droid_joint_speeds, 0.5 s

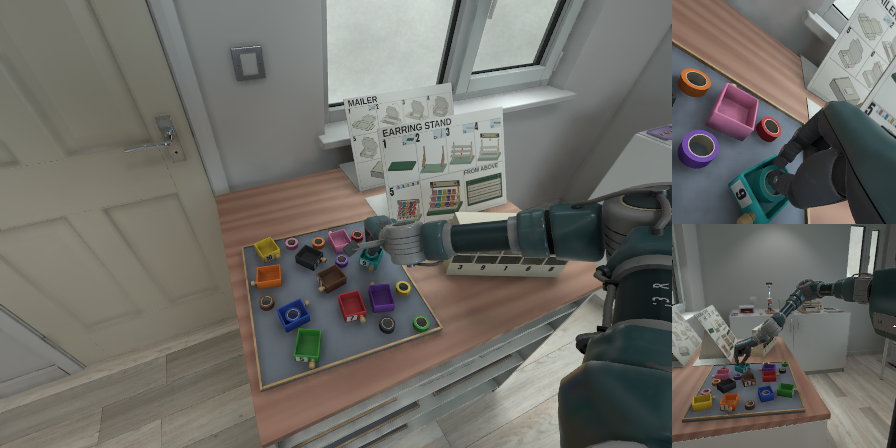R joints 91 67 -121 106 -162 44 -86, 581 -320 867, 23 -5 -97, 95 -20 24, 0, tips 15 39 124, 17 54 125, 7 45 62, -10 43 56, -22 41 51. Torso joints 701. Base. Head -23 42. Camera 130 -37 1429, 68 -28 -67, -39 -92 0

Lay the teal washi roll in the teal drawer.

[-0.05, -0.01, 0.02, -0.03, -0.05, -0.01, 0.04, 1.00, -0.003, -0.022, 0.006, -0.003, 0.022, 0.006, 0.000, 0.000, 0.000, 0.000, 0.000, 0.000, 0.000, 0.000, 0.000, 0.001, 0.000, 0.000, 0.000, 0.00, 0.00]
